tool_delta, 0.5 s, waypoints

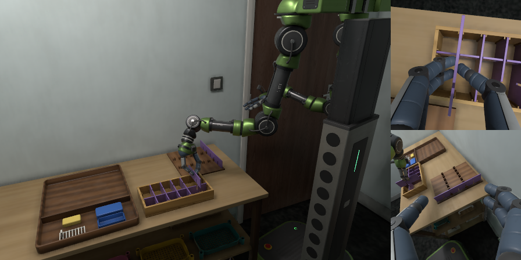R 304 511 1547, -87 48 -13, -4 19 98, 90, tips 0 -54 145, 12 53 147, -12 53 147. L -22 697 1140, 27 89 -37, -90 9 -42, 0, tips 0 8 145, 12 -7 147, -12 -8 146. Base. Camera 1592, -1 39 92, 100 2 0

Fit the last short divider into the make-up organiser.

R500500500500500500501t500500500i500500500m500500500 L493499511499503498500t500483492i500516493m500515492 B500500500
